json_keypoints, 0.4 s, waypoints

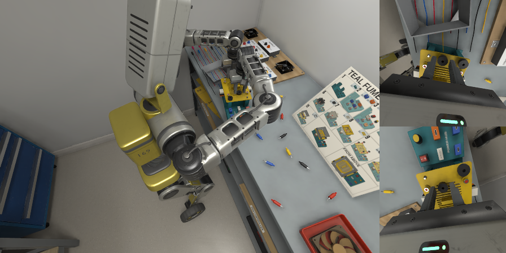R 471 66 959, 0 0 -100, -91 41 0, 34. L 506 183 959, 0 0 -100, 91 -41 0, 31. Base. Camera -1 -421 1640, 18 53 -83, 88 -47 -10
{"right": {"points": [470.5, 66.2, 1079.3, 495.4, 54.7, 959.4, 446.1, 76.9, 959.2]}, "left": {"points": [505.3, 182.2, 1079.2, 529.1, 172.0, 959.3, 482.4, 193.2, 959.2]}, "base": [0.0, 0.0, 0.000]}

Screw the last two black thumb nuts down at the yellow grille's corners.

{"right": {"points": [470.5, 66.1, 1074.3, 495.4, 54.7, 954.3, 446.1, 76.9, 954.2]}, "left": {"points": [505.3, 182.2, 1074.2, 529.1, 172.0, 954.3, 482.4, 193.2, 954.2]}}
